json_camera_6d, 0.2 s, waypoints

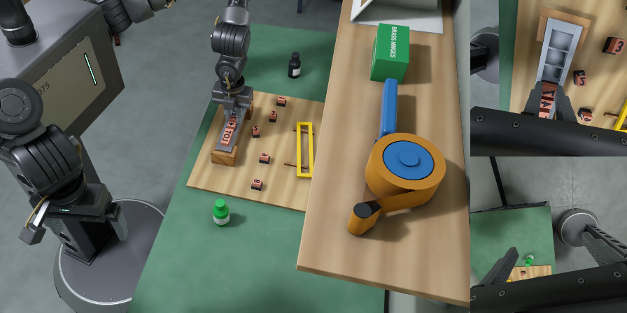R -257 129 787, 3 62 79, -99 -7 9, 110. L -5 -116 1342, 2 62 79, 96 20 -18, 22. Camera 1070, -3 -62 -79
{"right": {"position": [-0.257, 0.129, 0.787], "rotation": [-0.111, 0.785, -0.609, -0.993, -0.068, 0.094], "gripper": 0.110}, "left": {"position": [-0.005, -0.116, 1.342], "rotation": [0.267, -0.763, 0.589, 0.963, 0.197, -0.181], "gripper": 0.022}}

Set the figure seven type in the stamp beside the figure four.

{"right": {"position": [-0.257, 0.130, 0.787], "rotation": [-0.111, 0.785, -0.609, -0.993, -0.068, 0.094], "gripper": 0.110}, "left": {"position": [-0.005, -0.114, 1.344], "rotation": [0.267, -0.763, 0.589, 0.963, 0.197, -0.182], "gripper": 0.037}}
